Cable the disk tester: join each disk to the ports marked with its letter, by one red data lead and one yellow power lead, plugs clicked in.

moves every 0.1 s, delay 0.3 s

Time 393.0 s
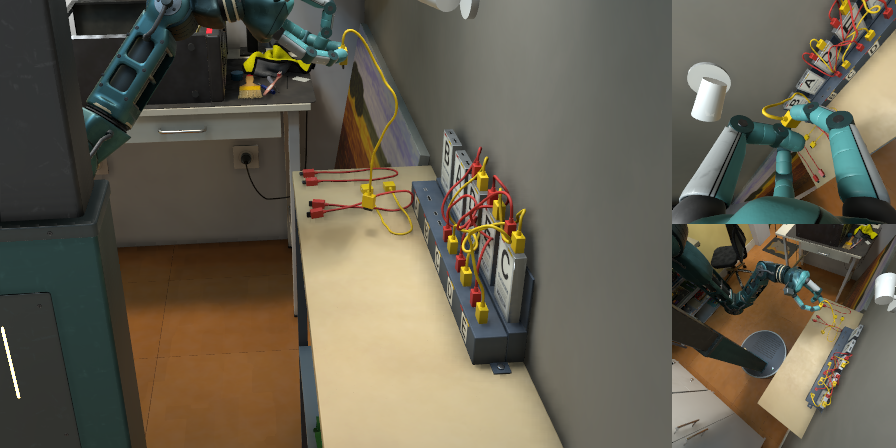C528 R500583550586550508450587495017t500515620i515509651m485509652e404610508

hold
R498499498
R496500497
R494505496
R493511495
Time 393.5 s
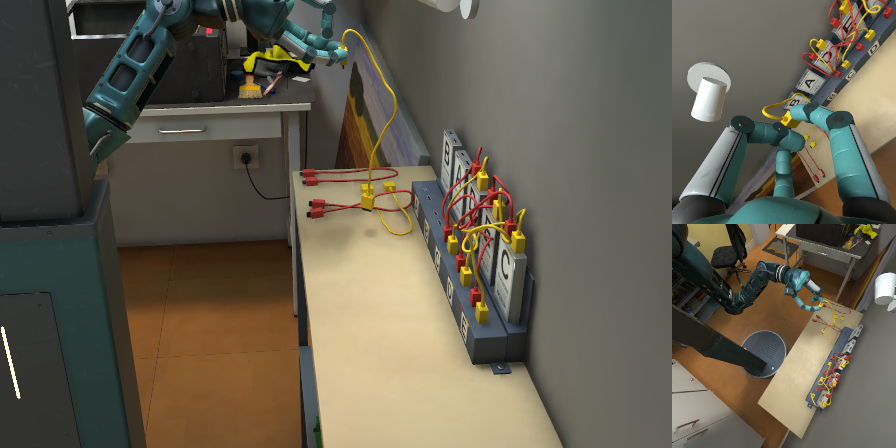C528 R500583550586550508450587495017t500515619i515509651m485509652e404610508

R493517495
R495521496
R497524498
R499525500
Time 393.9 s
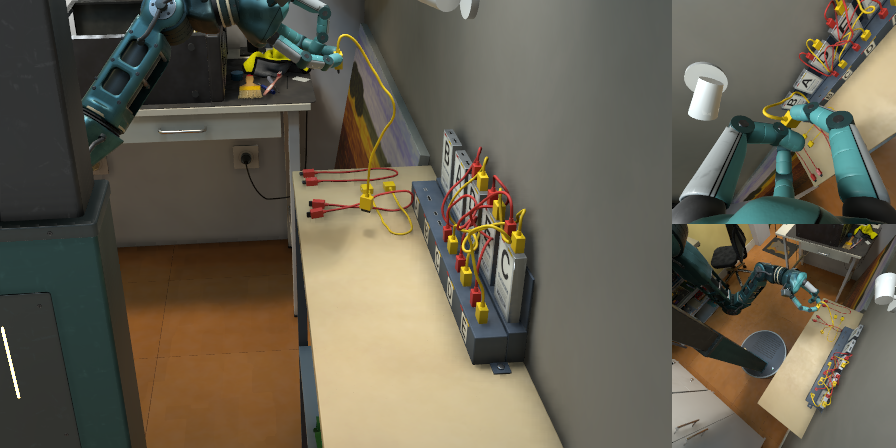C528 R498585549586550508450587495017t500515620i515509651m485509652e401610505

R500521500
R502517500
R507523500
R513531500
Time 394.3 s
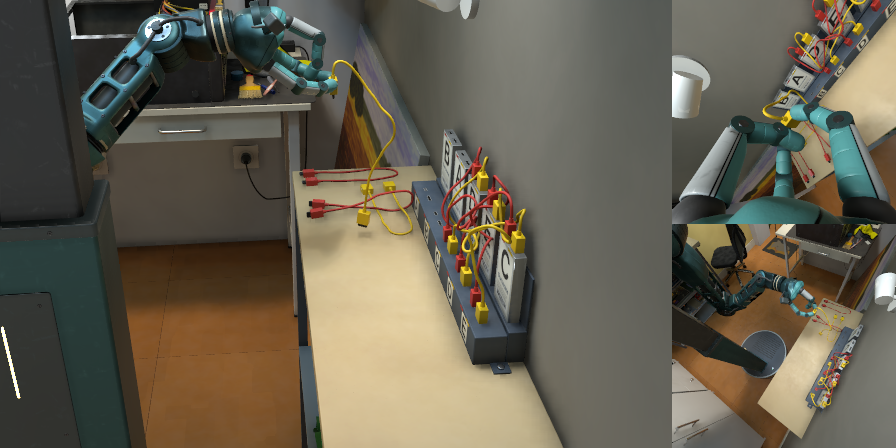C528 R496595548586550508450587496017t500515619i515509651m485509652e396610500

R520536499500501500500
R526537499
R531536499
R533534499
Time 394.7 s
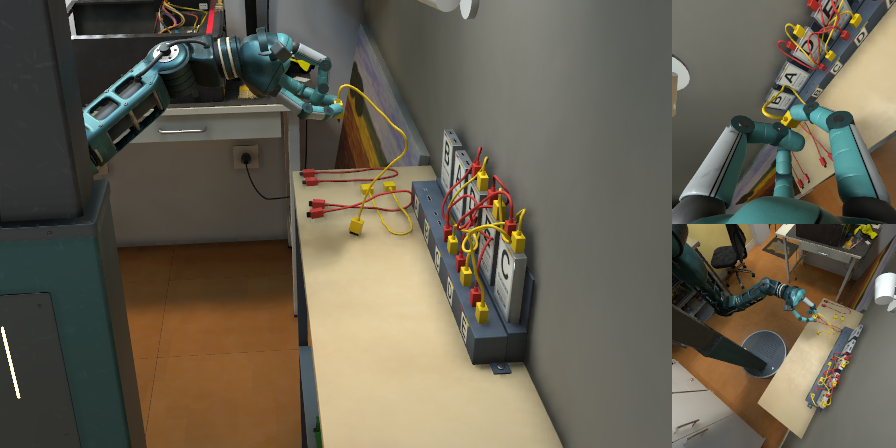C528 R499605548586550508450587495017t500515620i515509651m485509652e394609499

R535531500
R535530500
R536530499
R535531499
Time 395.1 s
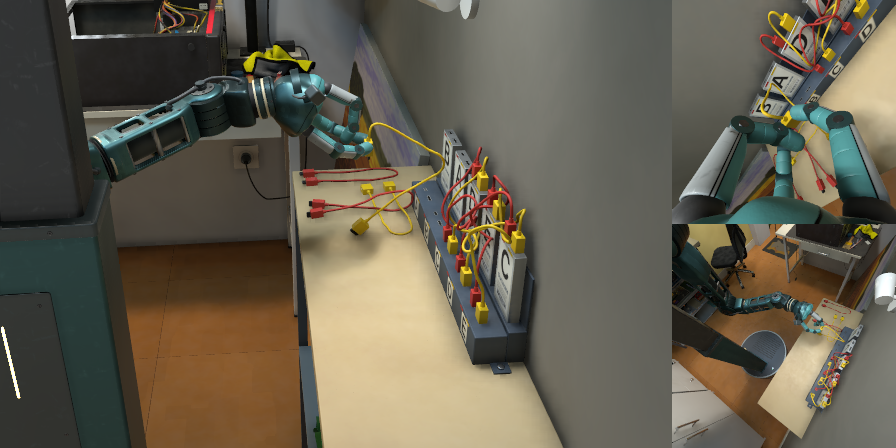C528 R512620547587550507450587496017t500515619i515509651m485509652e399610504

R533530500
R530529501
R524525501
R518521501
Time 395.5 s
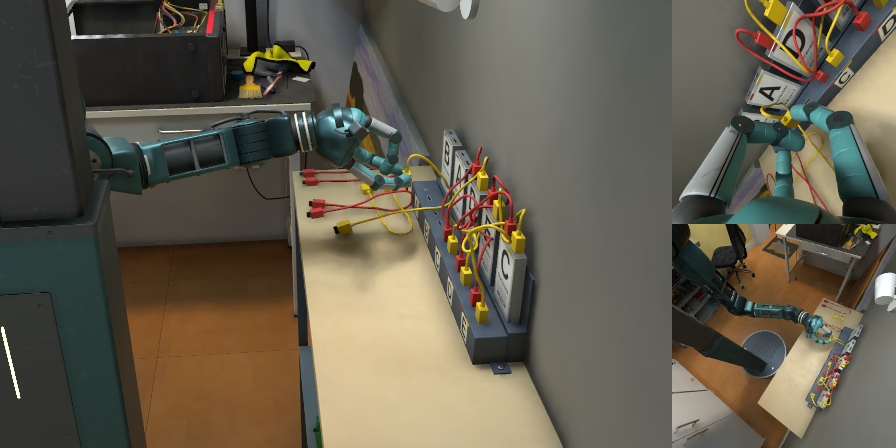C528 R527633546587550507450587496017t500515620i515509651m485509652e411609510

R512514500
R507508501
hold
R500502500
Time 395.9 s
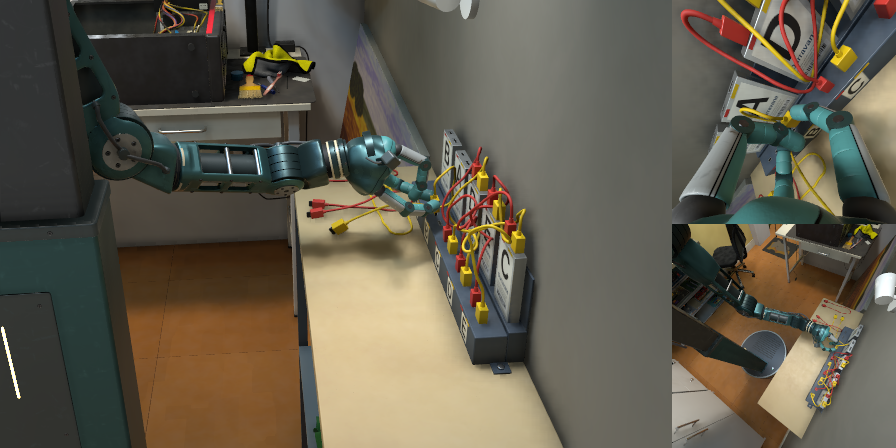C528 R537644546587550507451587496017t500515619i515509651m485509652e424605515

hold
R500500500
R500499501499500501500
R500500503492501502500
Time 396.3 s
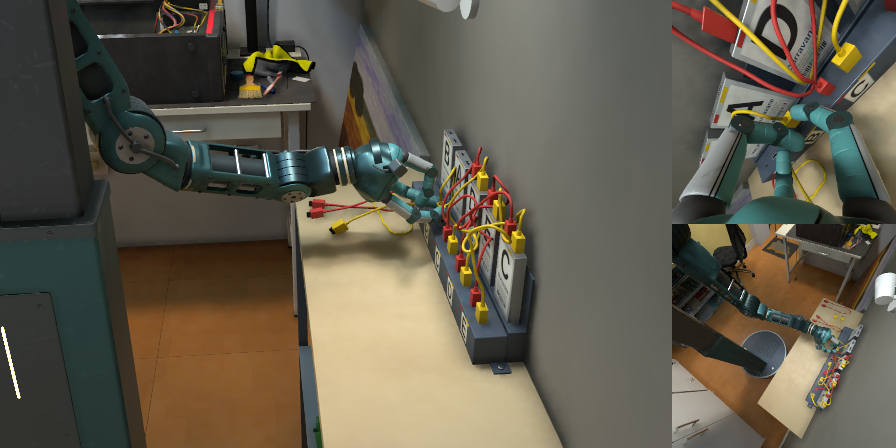C528 R539646547586550507450587496017t500515620i515509651m485509652e427604517

R499502504487501503500
R500503503490501502500
R501504501
R501504501501500501500
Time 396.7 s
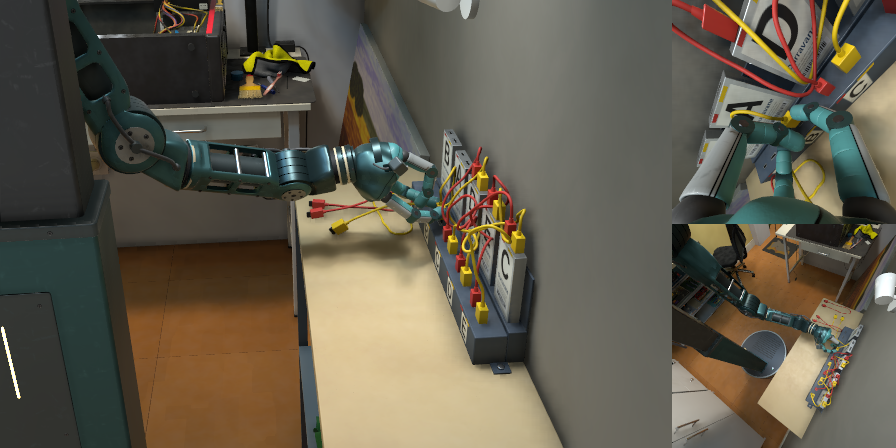C528 R539646547586551504449586492017t500515619i515509651m485509652e427604517

R500502501505500501500
R500502499510500501500
R500504497513500501500
R501505497
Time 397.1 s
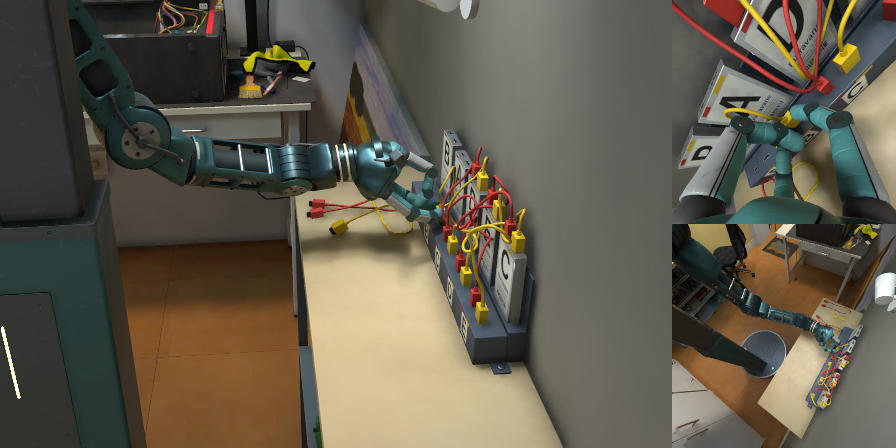C528 R539648548585553499447584486017t500515620i515509651m485509652e428603518

R501506499502500501500
R501508500498500501500
R501510500
R501512500498499501500
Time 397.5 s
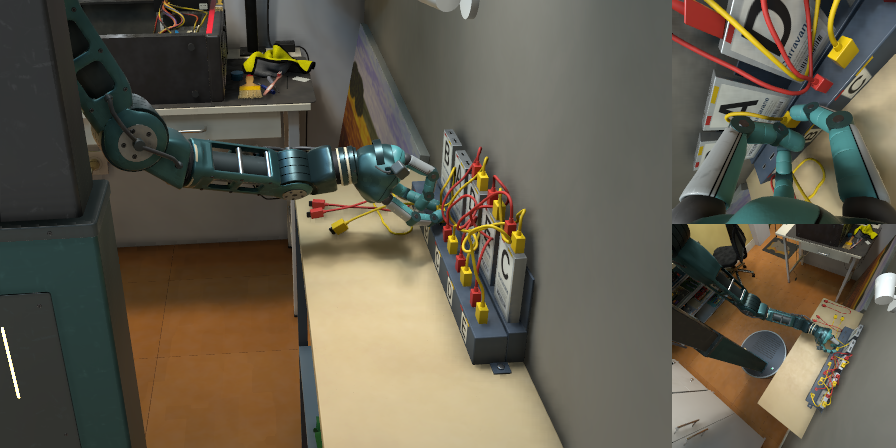C528 R539648547584553507447585497017t500515619i515509651m485509651e428604517

R502513500
R502513500
R501513500
R499513500
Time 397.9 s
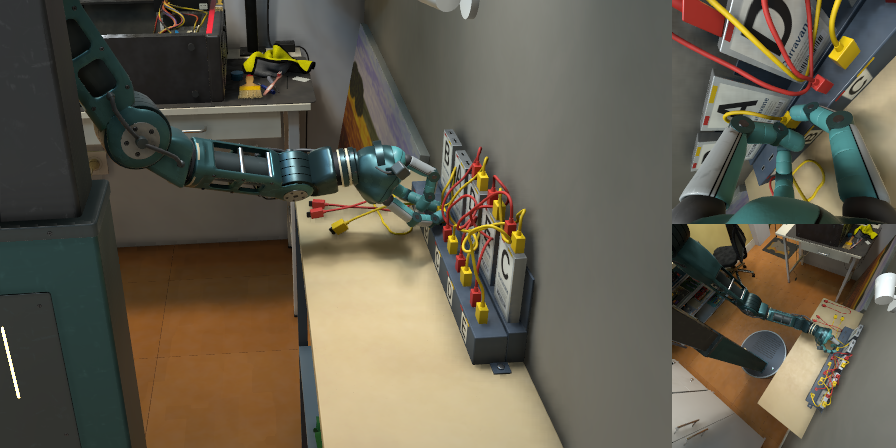C528 R540649547585553506448585496016t500515620i515509651m485509651e429603518

R496514500
hold
hold
R502513500
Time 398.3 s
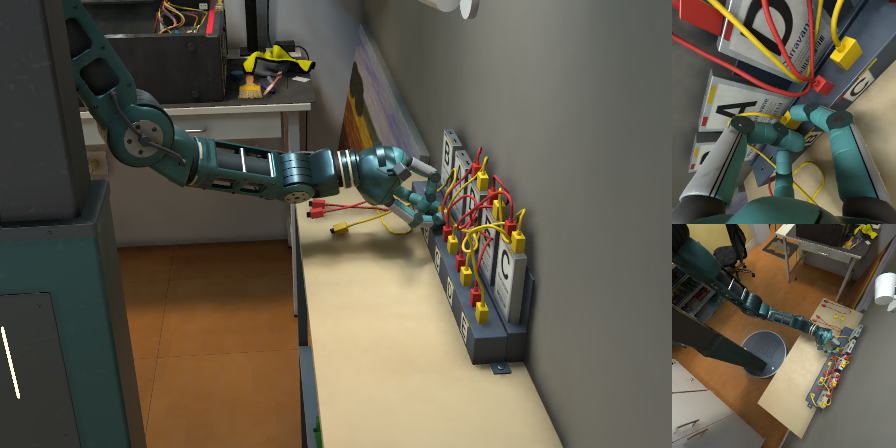C528 R540649547585552506448585495016t500515619i515509651m485509651e430602518

R504513500
hold
hold
R501510500
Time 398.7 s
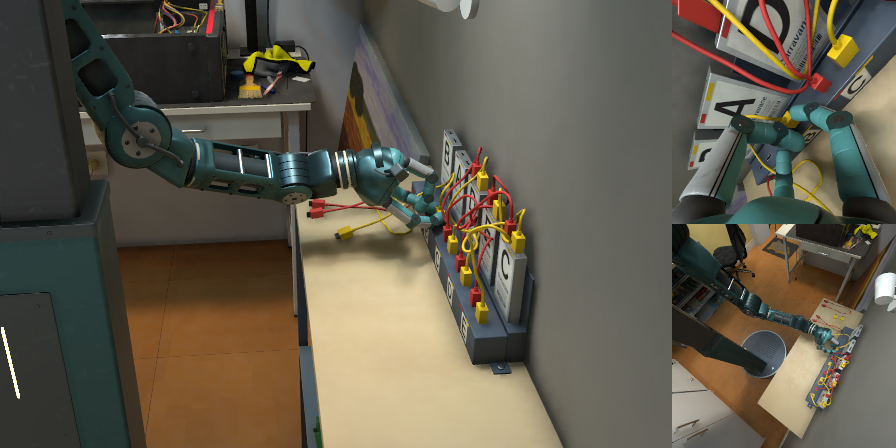C528 R540649547585552506448585495016t500515620i515509650m485509651e430603518

R500510500
R500508500
R500505500
R500502500
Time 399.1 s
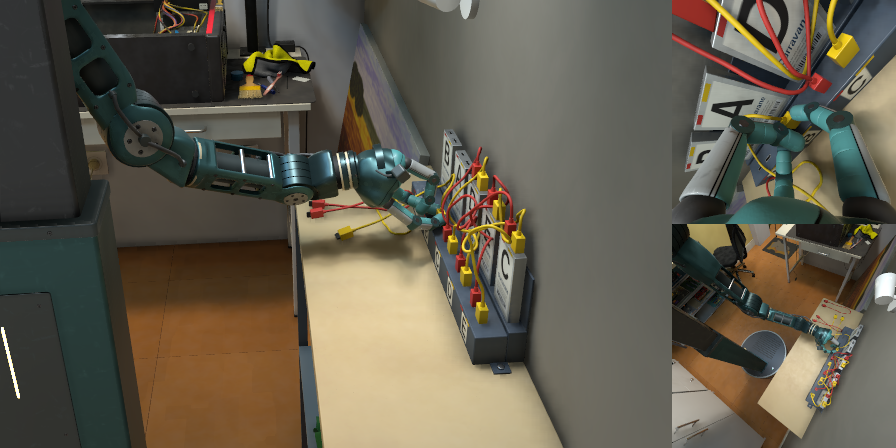C528 R540650547585553506448585495016t500515619i515509650m485508651e430602518

R500501500
R500501500
hold
hold
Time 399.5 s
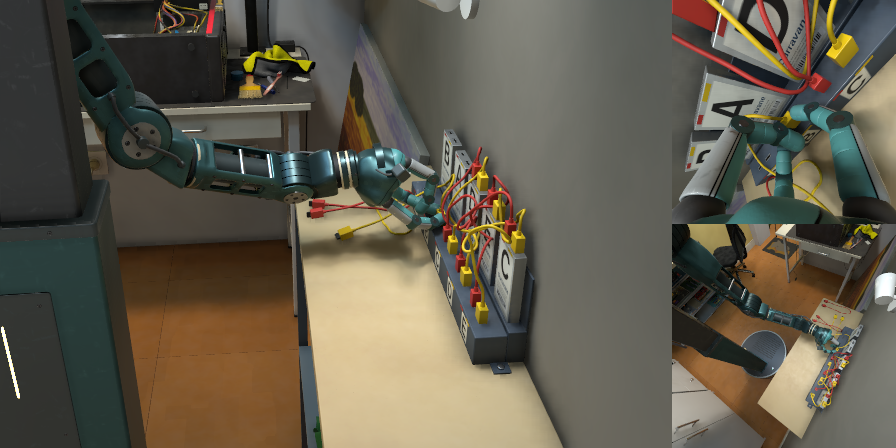C528 R540650547584554506447584495016t500515620i515509651m485509651e429603518

Ri510506500m490506500
Ri512507499m488507499
Ri511506497m489506497
Ri507504500m493504500
Ri500500502m500500502
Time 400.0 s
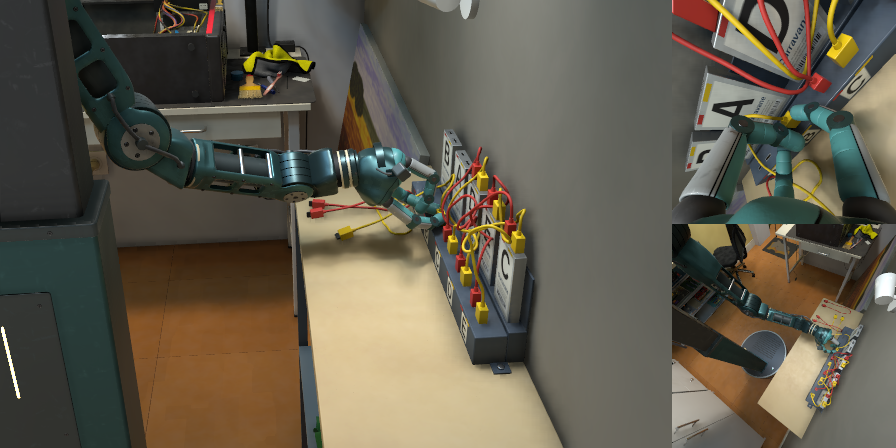C528 R540649547584554506446584495018t500515619i516509651m484509651e429603518

Ri497498503m503498503
Ri496497502
Rm503498501
Ri498499501
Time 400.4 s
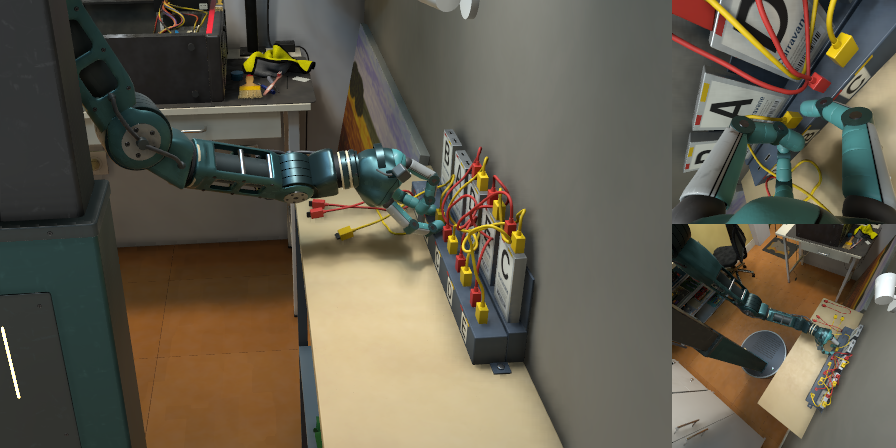C528 R540650547584554506446584495034t500515620i527515650m474515650e429603518

hold
hold
hold
R498499499
R496498499501501500500
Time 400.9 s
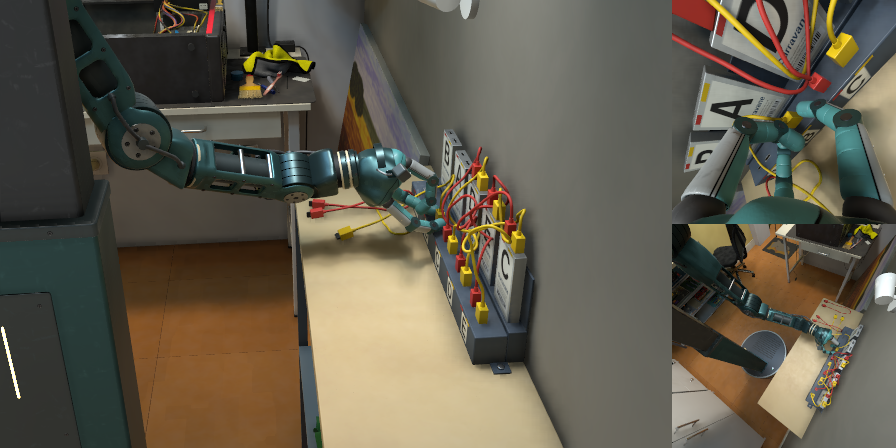C528 R540650547584554506446584495028t500515620i522513653m478513652e429603518

R492497499504504501500
R489496499507506503500
R488495499510509505500
R486496499512512506500
R486496499513513507500
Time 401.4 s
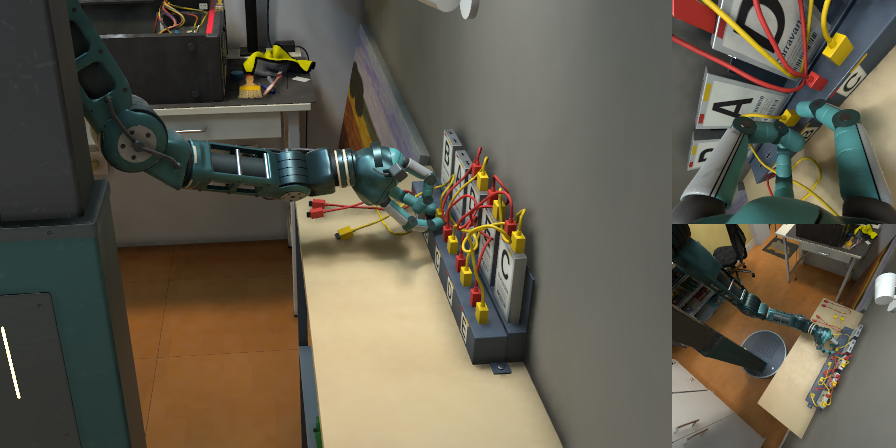C528 R538649547584554505446584498027t500515619i522513653m478513652e427604517

R485498499513513508500
R486498499513512509500
R486498500513512509500
R486498501512512509500
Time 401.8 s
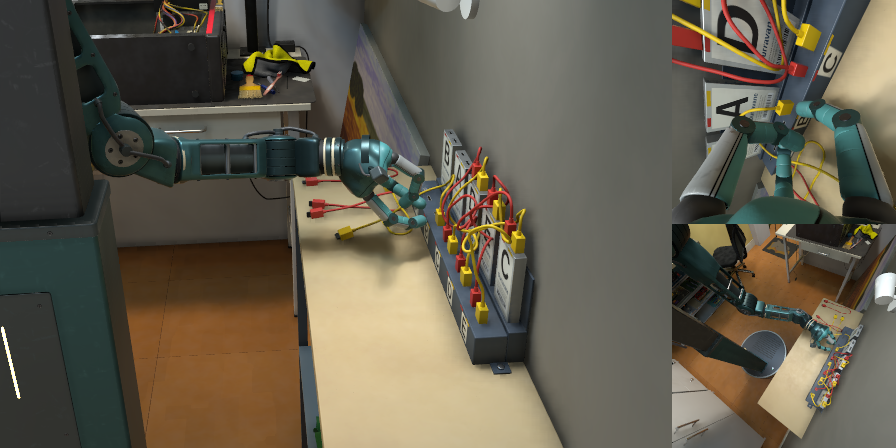C528 R532647546580560502441578521027t500515619i522513653m478513652e422606517

R485498501512512510500
R485498501512512511500
R485499501512511511500
R486499501512511511500
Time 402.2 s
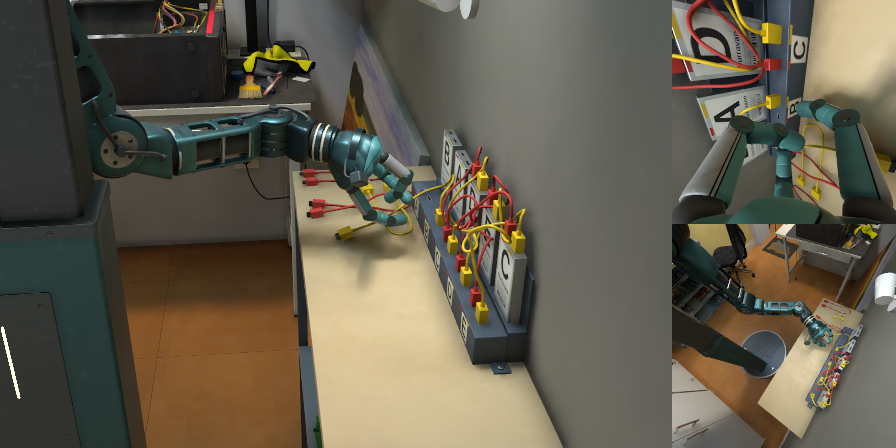C528 R526647546572569501438564545027t500515619i522513653m478513652e420606517

R486500501512511511500
R487500502512510512500
R487500502512510512500
R487501502512510513500
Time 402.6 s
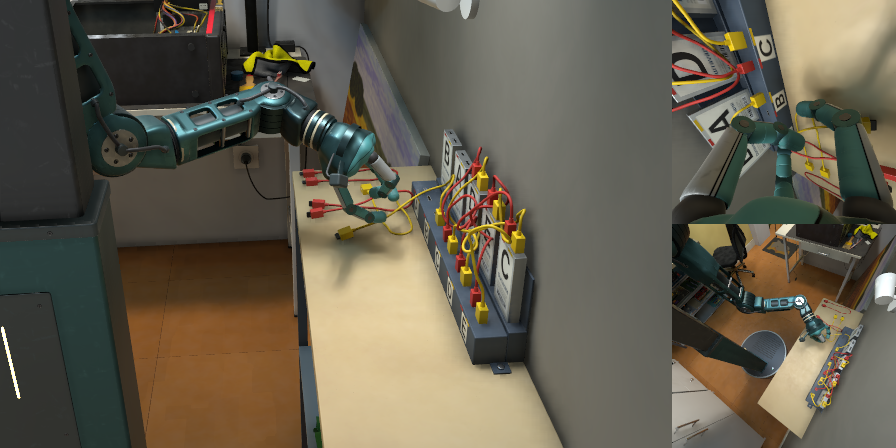C528 R519646547561579503438545565027t500515620i522513653m478513652e420606518

R486502501512509513500
R486503501512508513500
R487504502511508514500
R487506502511507515500
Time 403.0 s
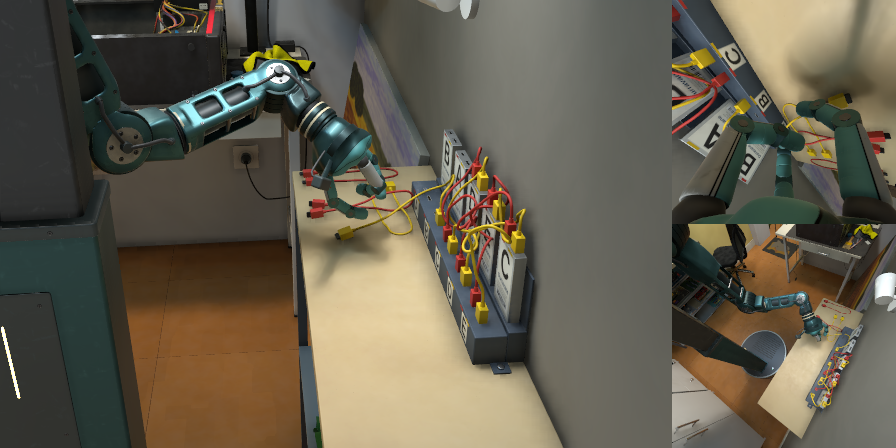C528 R513647548547587510444521580027t500515619i522513653m478513652e421605519

R488508502511507515500
R489510502511507515500
R491511502511506515500
R493513501511505515500
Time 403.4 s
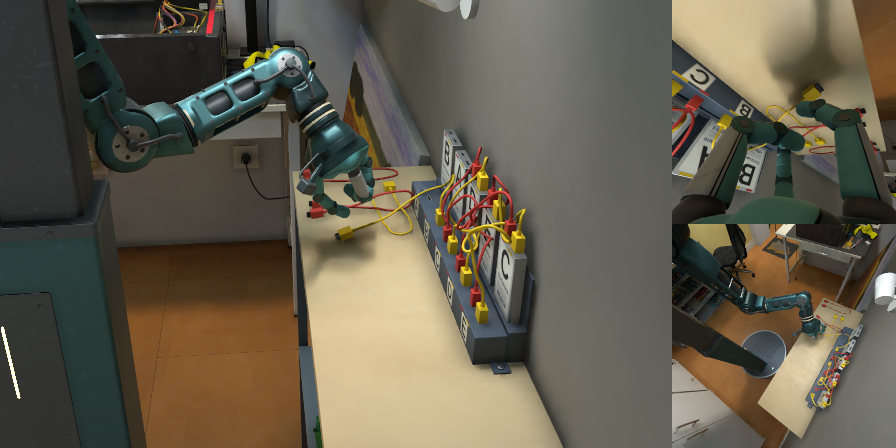C528 R507649549531593521452496587027t500515620i522513653m478513652e424605519

R496514500511505516500
R499513500510505517500
R502510500509504516500
R502507499506502512500
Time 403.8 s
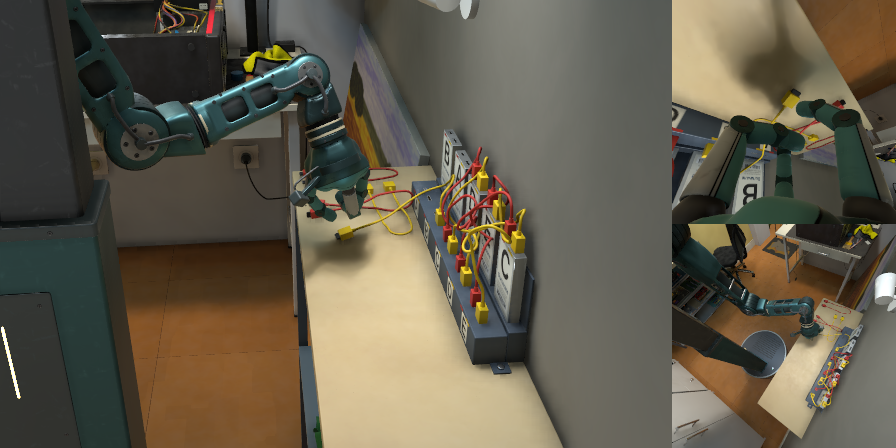C528 R502654550514593535463472589027t500515619i522513653m478513652e429603518

R501504499504501507500
R500502500502501503500
hold
hold
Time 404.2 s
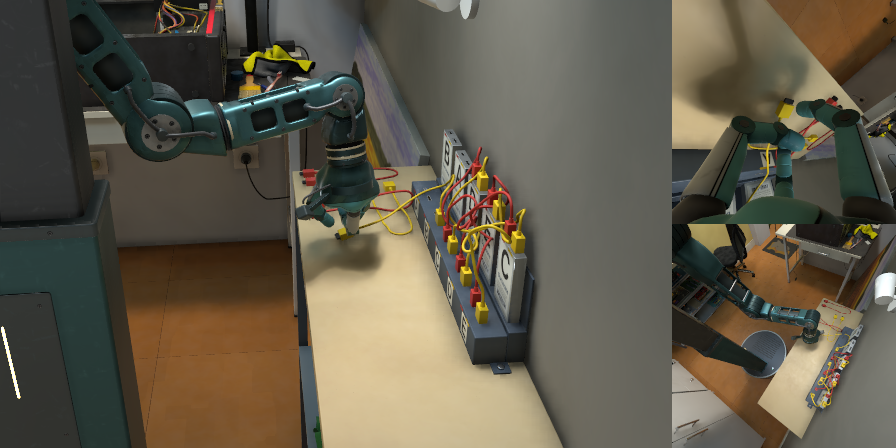C528 R502658551496588547476454586027t500515620i522513653m478513652e438599517

hold
R501500500499495499500
R502500500498490499500
R502500501498485498500
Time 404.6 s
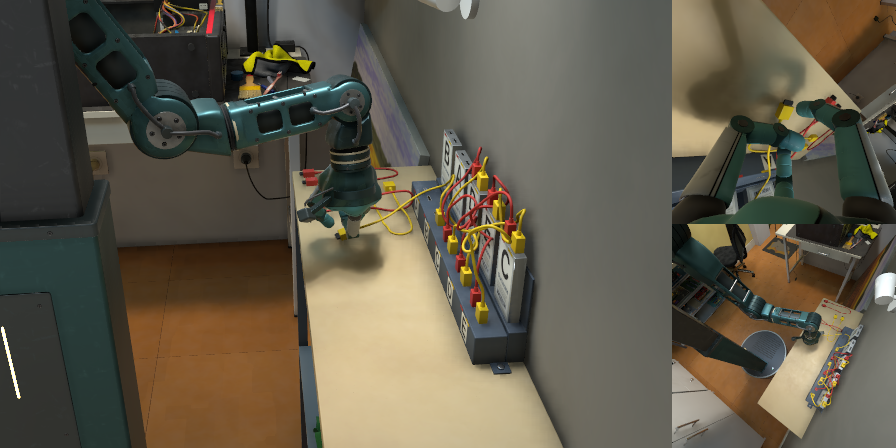C528 R502659551494587548478452585027t500515619i522513653m478513652e439599517

R503499502498482498500
R503499502498481498500
R503499502498481498500
R503499503498481497500
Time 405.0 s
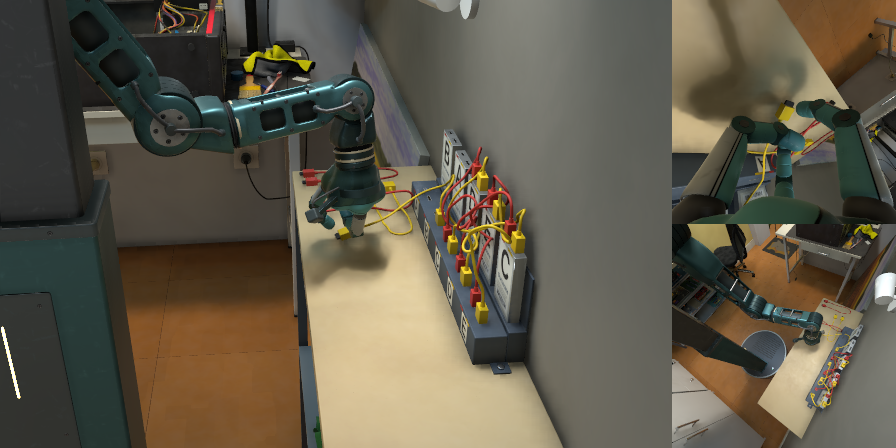C528 R502659551489588545467454582027t500515620i522513653m478513652e440598518

R503499503498481497500
R502500503498481497500
R502500503498481498500
R502499503498481498500
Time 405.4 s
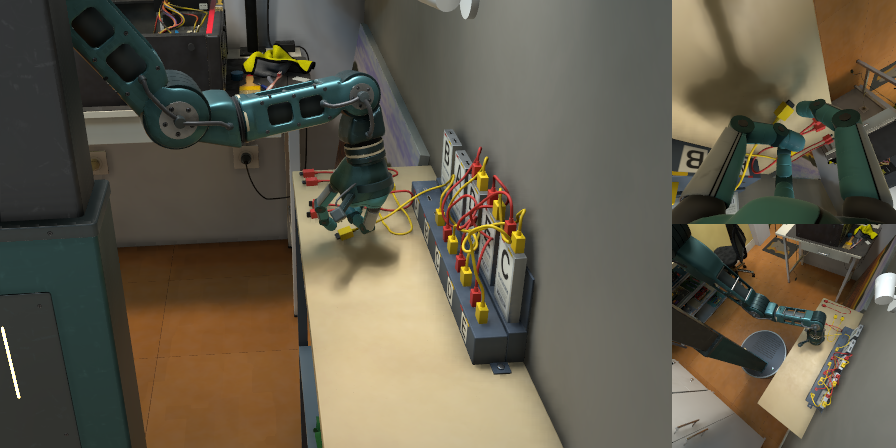C528 R503658551480590538444457571027t500515619i522513653m478513652e443596519

R502499503498481497500
R502499504498481497500
R502499504498481497500
R501499504498481497500
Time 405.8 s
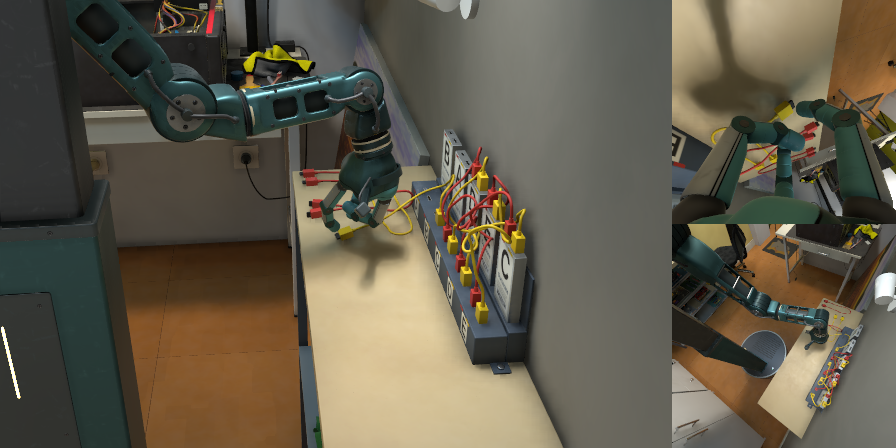C528 R504658552473592529425462553027t500515620i522513653m478513652e445594521

R501500503497481497500
R501499504497482498500
R501499504498482498500
R500499504498481497500
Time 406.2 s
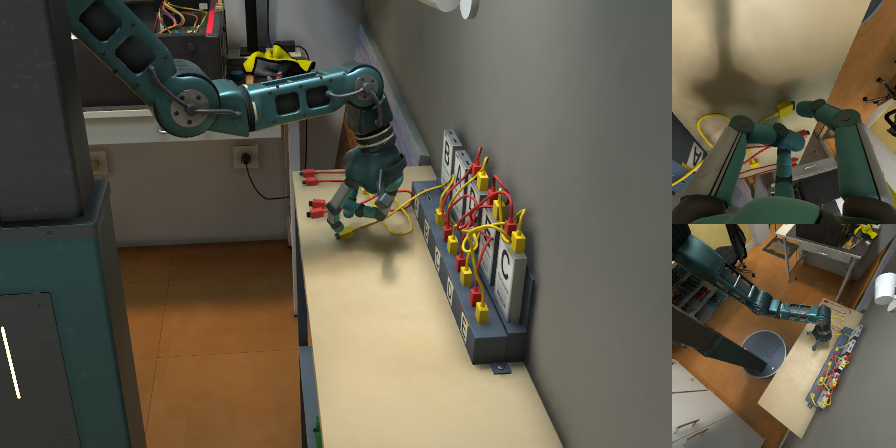C528 R505658554471594518411466531027t500515619i522513653m478513652e445593523

R500500503498481497500
R499500503498481497500
R499500504498482498500
R499500503498484498500
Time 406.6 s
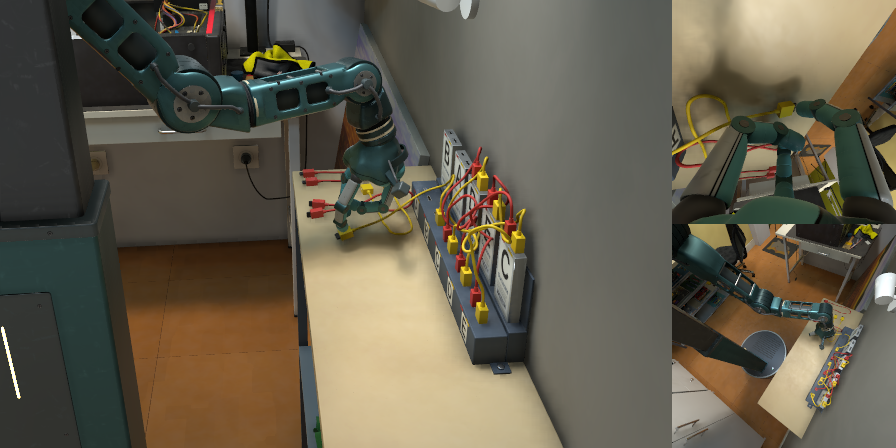C528 R505658555471595506405470507027t500515620i522513653m478513652e446593525

R500500502499488498500
R501506502499493499500
R503511501
R504512501
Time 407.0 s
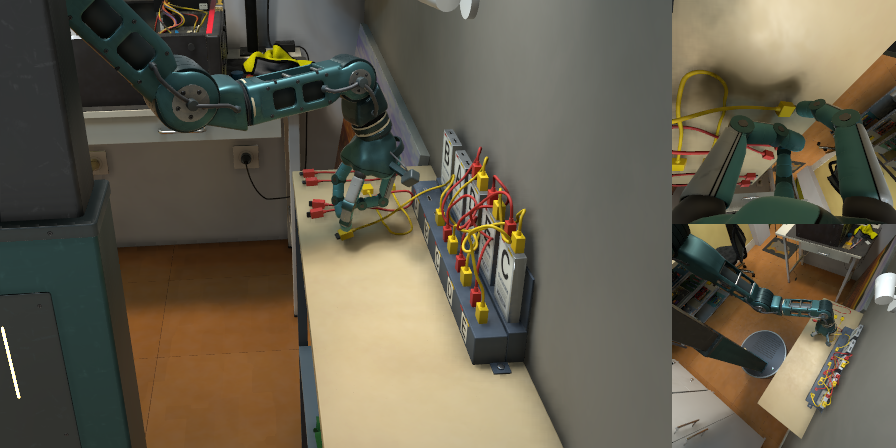C528 R505658556474596495405474482027t500515619i522513653m478513652e445593526

R503510501
R502506501
R501504500
hold
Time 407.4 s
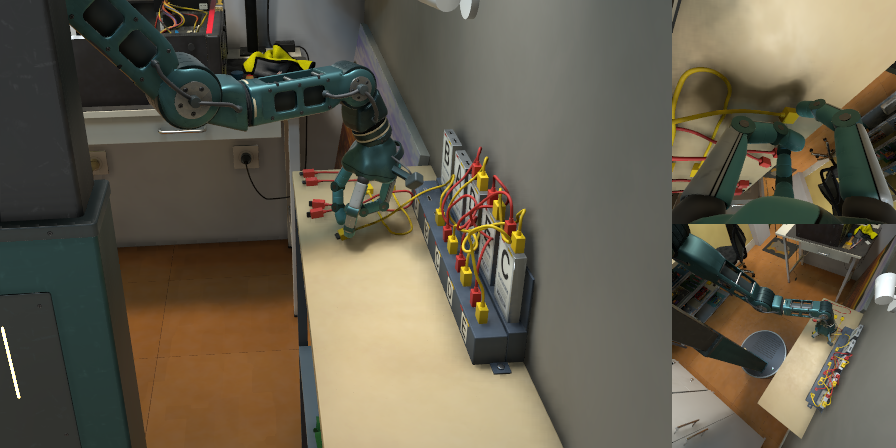C528 R506662556475597493406474477027t500515620i522513653m478513652e446592527

hold
hold
hold
Ri492495500m508495500
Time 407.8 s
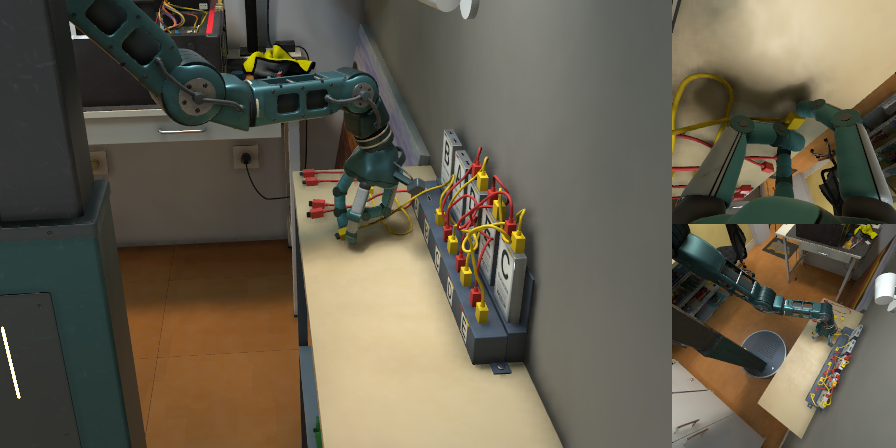C528 R507664557475597493406474477027t500515619i522513653m478513652e447591527

Ri480489492m519489492
Ri478487488m522488489
Ri478487486m522487486
Ri478487486m522487486
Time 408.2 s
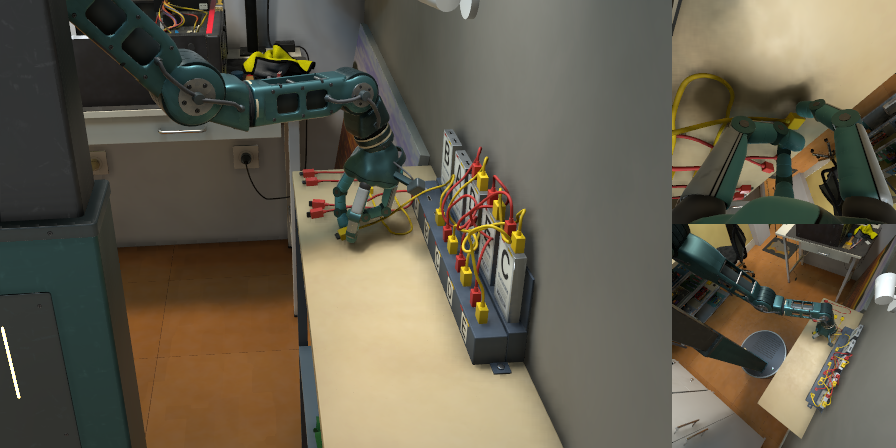C528 R507664557475597493406474477025t500515620i521512653m479512653e447591527

Ri478488486
hold
hold
hold
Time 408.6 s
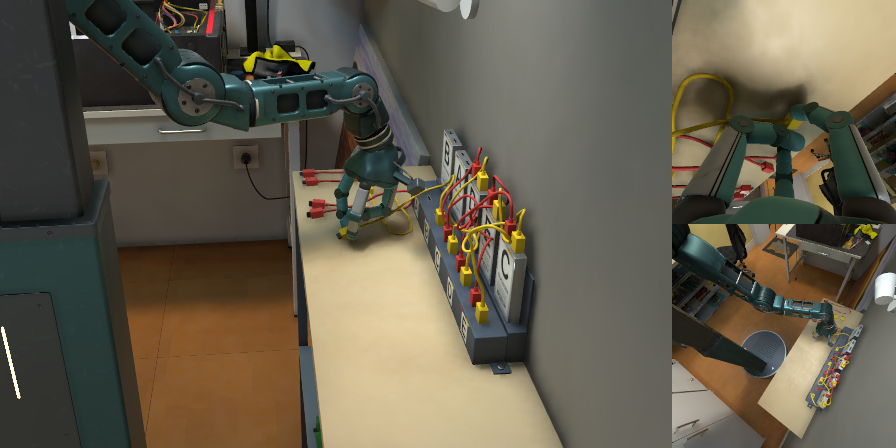C528 R507664557475597493406474477017t500515619i515509651m484509651e447591527

R499496500501500499500
R499490501501501497500
R499480502501502492500
R500472504501503486500
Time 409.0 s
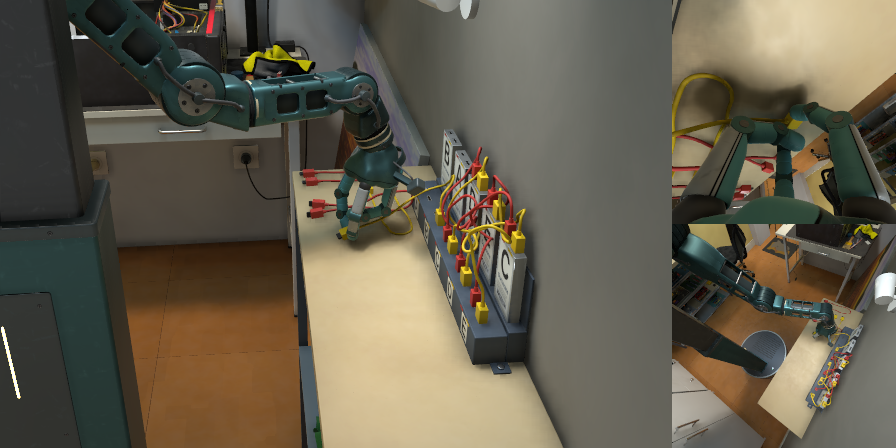C528 R507664557475597493406474477017t500515620i515509651m485509651e447591527

R503467506501505483500
R507465508501506482500
R513466510502506481500
R518469510502506481500
